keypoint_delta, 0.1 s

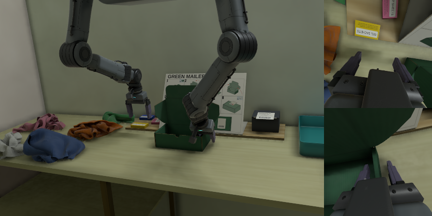R 162 495 1266, 25 77 59, 92 0 -39, 52. L -143 424 1459, 6 99 13, 91 0 -41, 94. Base. Camera 525, -2 26 97, 100 8 0

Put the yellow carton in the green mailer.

R498499494485498508519498493 L482518540510494522511495523 B500500500
